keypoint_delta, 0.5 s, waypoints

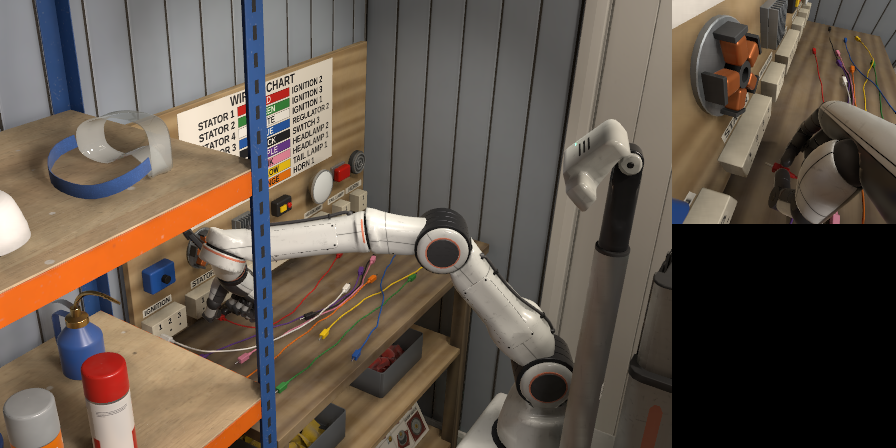R -249 961 1454, -43 90 10, 61 21 77, 0, tips 25 53 155, 26 80 157, 9 64 89, -14 61 79, -31 59 72. Base. Camera 1011, 0 45 89, 100 -1 0

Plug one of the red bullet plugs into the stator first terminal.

R496501511495498490491498493t504521488i505480487m500500500r500500499l501500501 B500500500
